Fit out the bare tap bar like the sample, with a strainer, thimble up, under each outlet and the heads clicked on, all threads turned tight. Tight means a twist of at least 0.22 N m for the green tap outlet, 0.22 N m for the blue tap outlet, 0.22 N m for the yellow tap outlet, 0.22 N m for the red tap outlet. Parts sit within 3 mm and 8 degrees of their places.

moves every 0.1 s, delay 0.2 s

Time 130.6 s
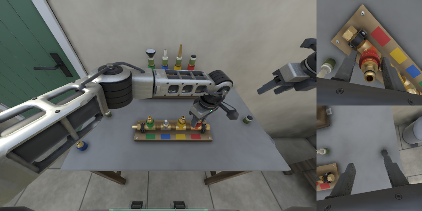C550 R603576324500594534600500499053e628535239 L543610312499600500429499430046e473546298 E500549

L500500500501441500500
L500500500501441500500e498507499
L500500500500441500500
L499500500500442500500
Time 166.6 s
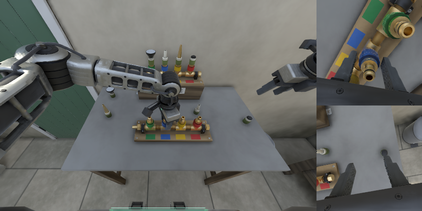C550 R603576324500594534600500499053e628535239 L508611313500600501466499594046e438538305 E500549

L500500500500454500500
L500500500500444500500
L500500500500442500500
L500500500500442500500
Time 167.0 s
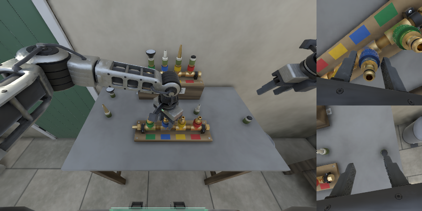C550 R603576324500594534600500499053e628535239 L508611313500600500415500552046e438539305 E500549

L500500500500442500500
L500500500500442500500e500499500
L500500500500441500500
L500500500500441500500
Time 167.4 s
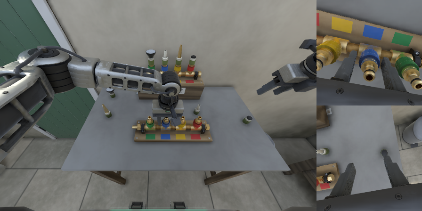C550 R603576324500594534600500499053e628535239 L508611313500600500402500479046e438540305 E500549

L500500500500442500500
L500500500500442500500
L500500500500442500500
L500500500500442500500
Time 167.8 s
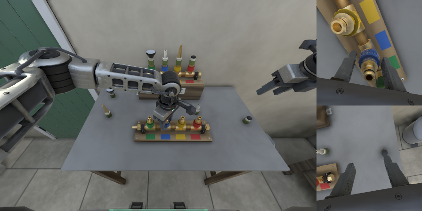C550 R603577324500594534600500499053e628535239 L508611313500600500453500411046e438541305 E500549

L500500500500442500500
L500500500500441500500
L500500500500441500500e499501500
L500500500500442500500
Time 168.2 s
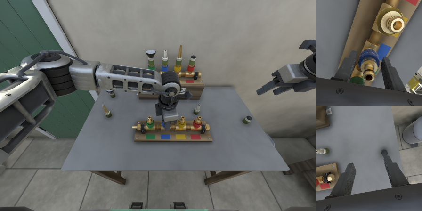C550 R603577324500594534600500499053e628535239 L508611313500600500538500408046e437543304 E500549

L500500500500442500500
L500500500500442500500
L500500499500442500500
L500500499500442501500
